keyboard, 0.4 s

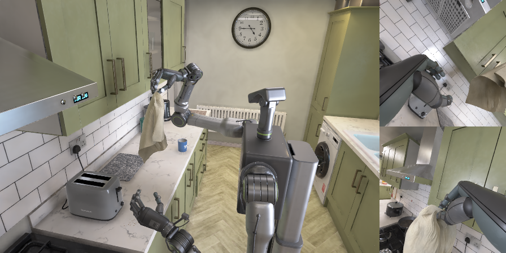R -151 251 1081, -46 67 -58, -75 -64 -15, 0, tips 19 45 149, 25 65 150, 2 61 151, -14 57 145, -33 60 129. L -173 654 835, -29 -17 94, 88 34 33, 60, tips 18 -17 148, 25 -95 149, 5 -95 149, -15 -96 145, -33 -98 130. Camera 1828, 1 37 93, 100 -2 0

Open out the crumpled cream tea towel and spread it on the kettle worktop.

R> d4 r29 s30 x1 L> a34 r30 s15 i3 q7 j10
